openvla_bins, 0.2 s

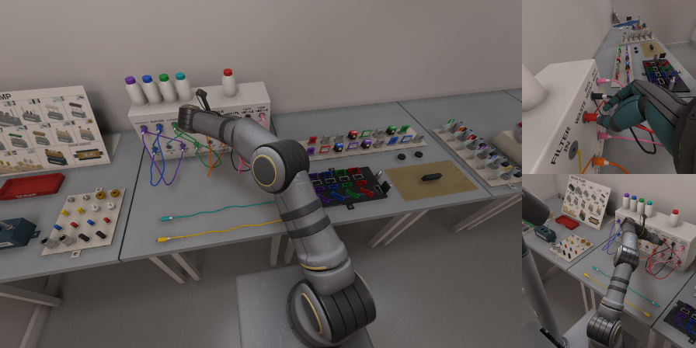R -97 -188 769, -8 -23 97, 99 13 11, 5, tips 13 27 104, 14 52 105, 6 36 61. Base. Head -10 51. Camera 675, 0 -63 -78

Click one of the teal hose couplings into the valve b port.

130 136 118 128 128 128 35 128 128 128 128 128 128 128 128 128 128 128 128 128 128
